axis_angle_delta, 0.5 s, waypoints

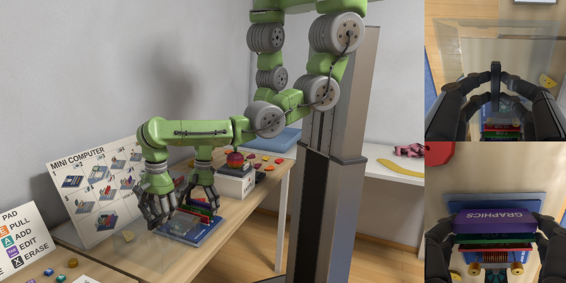R 401 -54 52, 11 9 -99, -66 75 0, 103, tips 19 -60 148, 18 58 147, -18 70 147, -18 -73 146. L 589 150 148, 0 0 -100, 66 -75 0, 8, tips 18 12 146, 18 -12 146, -18 -12 146, -18 12 146. Base. Camera 729 961 616, -33 -90 -28, -94 34 1

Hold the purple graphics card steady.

right position: -0.1 -0.1 0.0; rotation: 0.59 -0.47 -0.66 0.6; gripper: 12.6; thumb: 0.0 -2.9 -1.2; index: 0.0 2.3 -0.6; middle: 0.0 -7.0 -0.4; ring: 0.0 6.8 -0.1
left position: 0.0 0.0 0.1; rotation: 0.84 -0.54 0.00 0.1; gripper: 0.0; thumb: 0.0 -1.6 -0.8; index: 0.0 2.4 -1.2; middle: 0.0 2.4 -1.2; ring: 0.0 -2.1 -1.0
base: 0.0 0.0 0.0
